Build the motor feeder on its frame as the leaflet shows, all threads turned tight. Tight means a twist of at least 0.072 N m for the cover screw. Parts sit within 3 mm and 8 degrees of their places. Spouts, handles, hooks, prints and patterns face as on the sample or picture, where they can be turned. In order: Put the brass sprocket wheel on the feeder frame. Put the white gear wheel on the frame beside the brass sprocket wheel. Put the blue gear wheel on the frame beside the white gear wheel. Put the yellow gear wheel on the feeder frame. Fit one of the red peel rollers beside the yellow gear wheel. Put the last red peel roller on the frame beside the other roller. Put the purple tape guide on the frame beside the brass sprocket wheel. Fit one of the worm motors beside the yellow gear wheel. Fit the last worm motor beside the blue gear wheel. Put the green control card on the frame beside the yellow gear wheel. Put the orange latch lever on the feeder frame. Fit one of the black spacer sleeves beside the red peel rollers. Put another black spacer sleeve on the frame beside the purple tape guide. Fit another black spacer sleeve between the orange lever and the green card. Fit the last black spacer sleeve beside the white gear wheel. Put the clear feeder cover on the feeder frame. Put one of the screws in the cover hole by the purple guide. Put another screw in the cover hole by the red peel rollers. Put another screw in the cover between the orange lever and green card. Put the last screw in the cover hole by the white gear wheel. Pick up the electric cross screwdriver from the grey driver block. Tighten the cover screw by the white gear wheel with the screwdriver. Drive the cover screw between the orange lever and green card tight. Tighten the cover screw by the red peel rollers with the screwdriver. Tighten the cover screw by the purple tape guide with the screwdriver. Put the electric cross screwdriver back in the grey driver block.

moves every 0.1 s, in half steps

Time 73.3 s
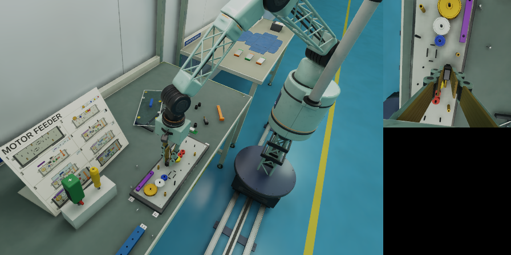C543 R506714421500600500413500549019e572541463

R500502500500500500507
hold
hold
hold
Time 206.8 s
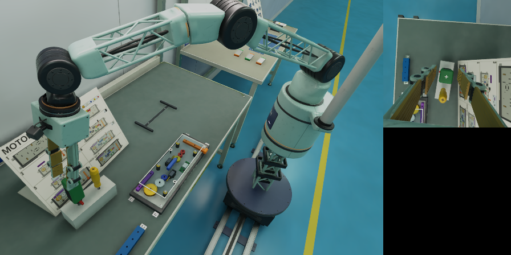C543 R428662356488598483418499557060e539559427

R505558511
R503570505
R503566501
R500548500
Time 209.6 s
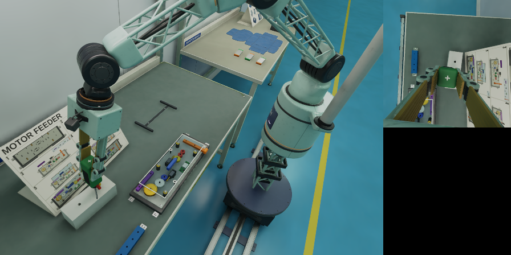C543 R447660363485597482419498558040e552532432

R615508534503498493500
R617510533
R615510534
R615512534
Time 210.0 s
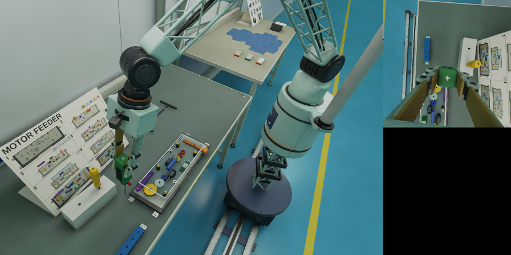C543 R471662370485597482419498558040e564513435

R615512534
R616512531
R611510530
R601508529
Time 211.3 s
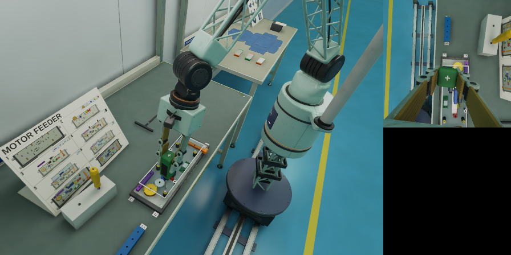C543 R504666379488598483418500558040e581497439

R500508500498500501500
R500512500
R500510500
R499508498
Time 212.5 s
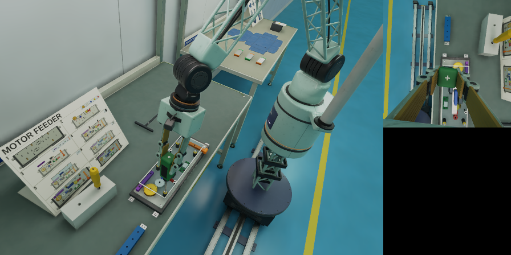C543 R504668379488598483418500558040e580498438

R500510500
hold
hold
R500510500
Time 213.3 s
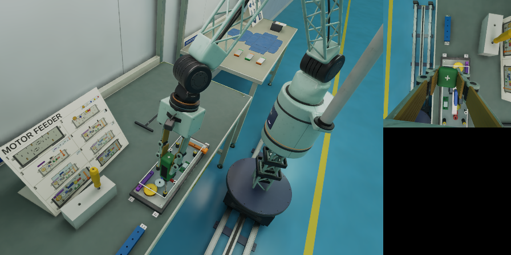C543 R504668379488598483418500558040e580498438

hold
hold
R500510500
hold
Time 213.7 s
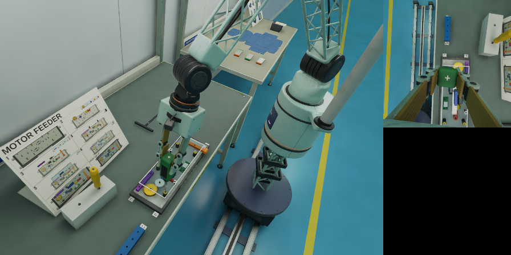C543 R504668379488598483418500558040e580498438

R500510500
hold
hold
R500510500
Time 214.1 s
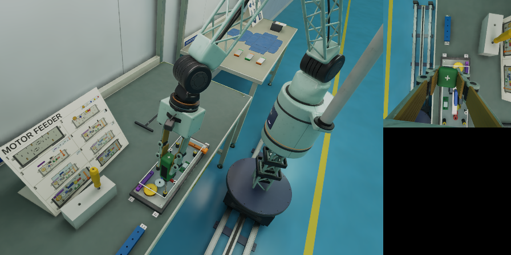C543 R504669379488598483418500558040e580498438

hold
R500510500
hold
hold
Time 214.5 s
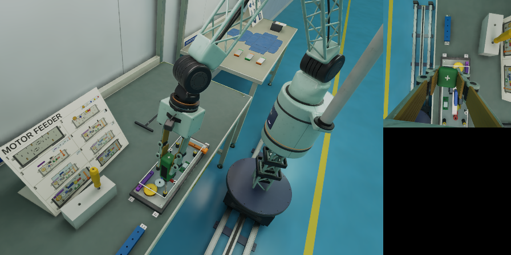C543 R504669379488598482418500558040e579498438

R500510500
hold
R500510500
hold
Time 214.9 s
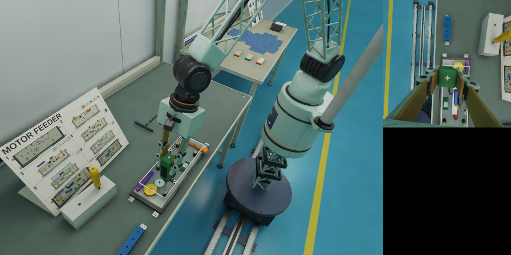C543 R504669379488598482418500558040e579498438

hold
hold
hold
hold
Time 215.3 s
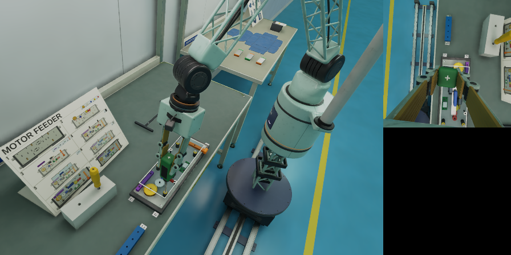C543 R504669379488598482417500556041e579498438

hold
hold
hold
R502502499500502500500
R502496499
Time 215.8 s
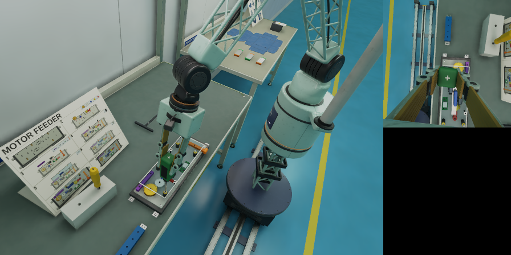C543 R504669379488598482417500556041e579498438

R500490500500500500500
R500486500
R500482500
R500484500
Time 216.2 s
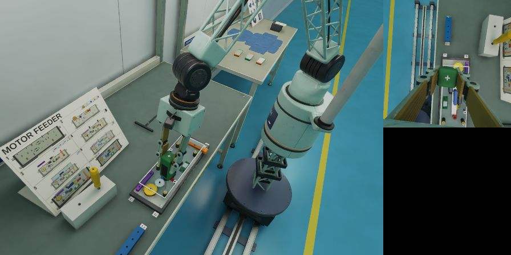C543 R504667379488598482417500556041e580497439

R507484512
R516480530
R534482562
R549490587
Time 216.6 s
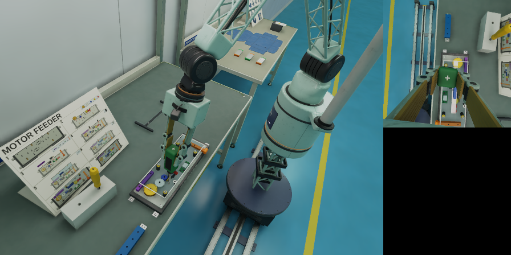C543 R509664387487597482417500556040e583492443

R559498602501502497500
R557502603
R556506602
R557506603
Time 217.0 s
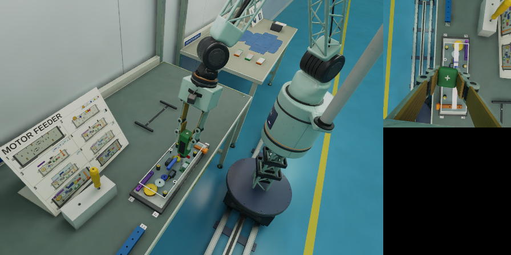C543 R521664408487597481418500557040e588484454

R557504603
R558504601
R554504594
R549504583
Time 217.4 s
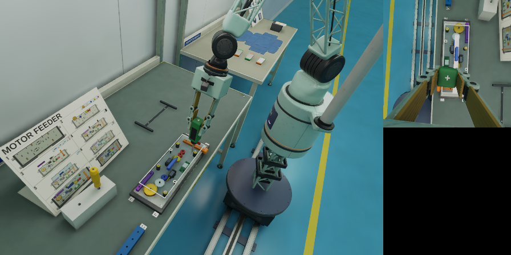C543 R531665426487597481418500557040e592478465

R535504561
R523504537
R511504517
R504504507503502498500
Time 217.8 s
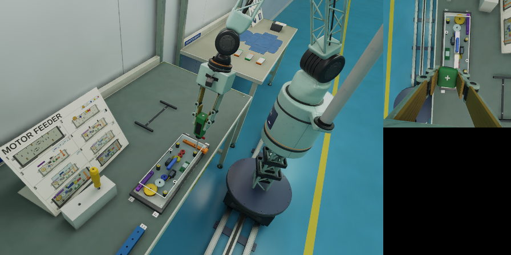C543 R536666436488598482418501557040e594477470

hold
hold
hold
R500502500498500501500
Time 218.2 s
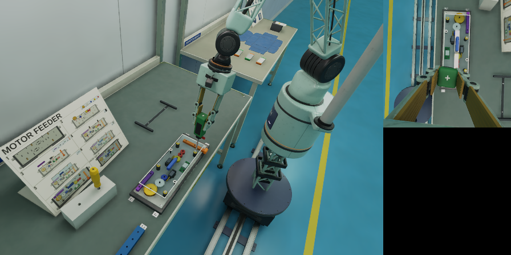C543 R536666436488598483419500558040e594477469

R500506500
R498510501
R498510501
R500510500
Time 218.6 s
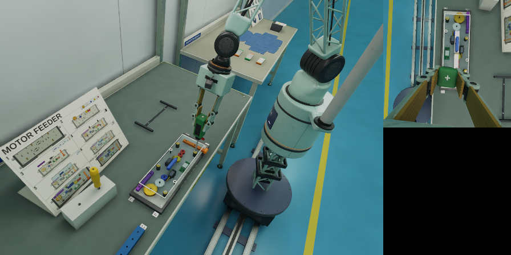C543 R536668436488598482418500558041e592478469

R502510499
hold
R500512500
hold
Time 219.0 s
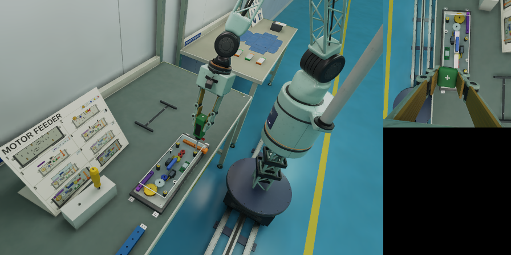C543 R536668436487598482418500558041e592478469

hold
hold
hold
hold
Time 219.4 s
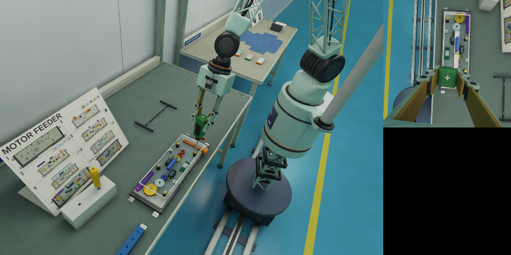C543 R536668436487598482418500558041e592478469

R500512500
hold
hold
hold
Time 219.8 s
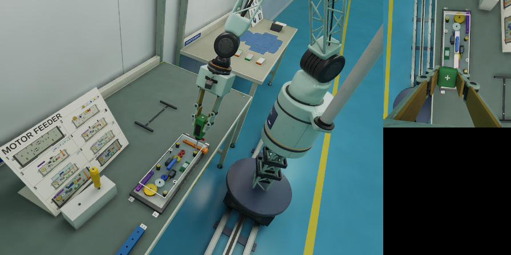C543 R536668436488598482419500558041e591478469

R502510499
hold
hold
hold
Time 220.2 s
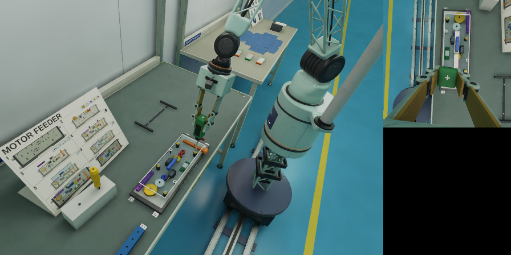C543 R536668436488598482418500558041e591478469

hold
hold
R500510500
hold
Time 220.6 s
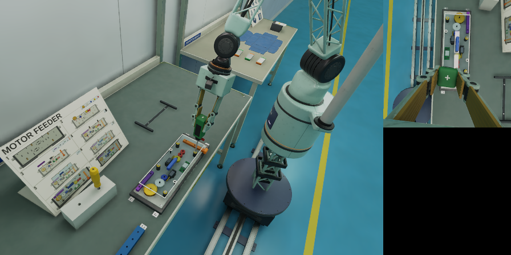C543 R536668436488598482418500558041e591478469

hold
R502510499
hold
hold
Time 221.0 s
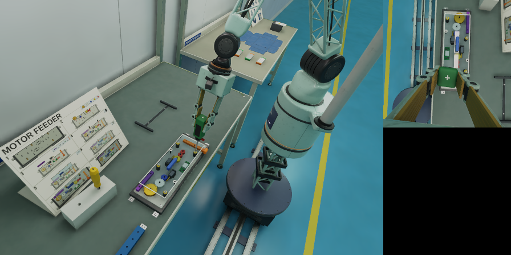C543 R536669436487598482418500558041e591478469

R500510500
hold
hold
hold
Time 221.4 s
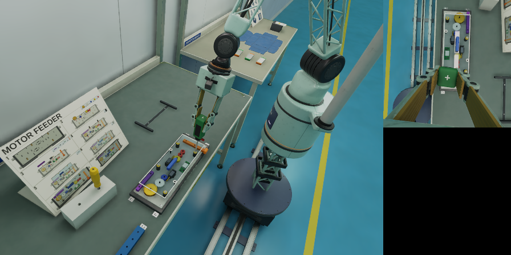C543 R536669436488598482418500558041e591478469

R503510501
hold
hold
R500510500
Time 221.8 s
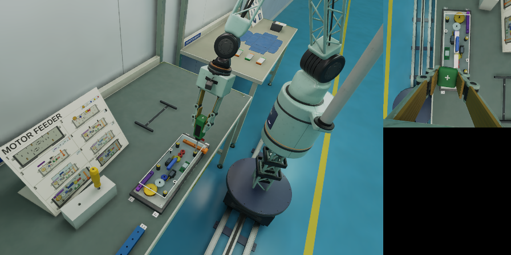C543 R536669436487598482419500558041e591478469

hold
hold
hold
hold
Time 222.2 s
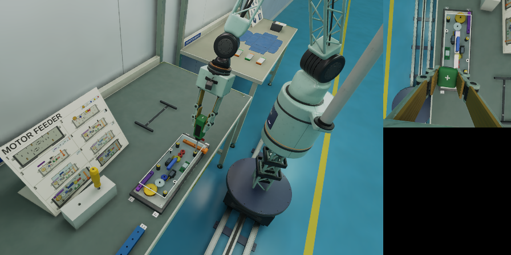C543 R536669436488598482417500556041e591478469

hold
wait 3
R500502500500502500500
R500496500500500500500
R500490500
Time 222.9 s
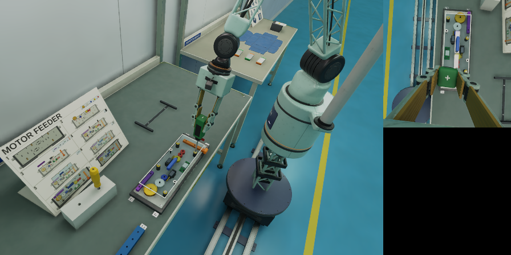C543 R536669436488598482417500557041e591478469

R502486499
R502484499500500500500
R498488501
R487486506
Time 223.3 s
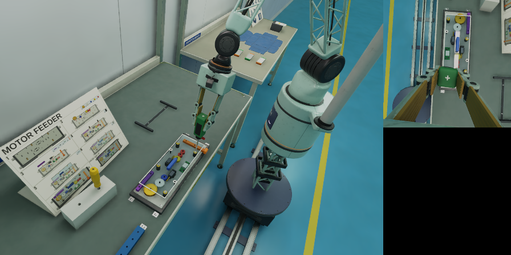C543 R536667436488598482418500557040e593477470

R475484513
R450488529500502500500
R427496541
R420502545
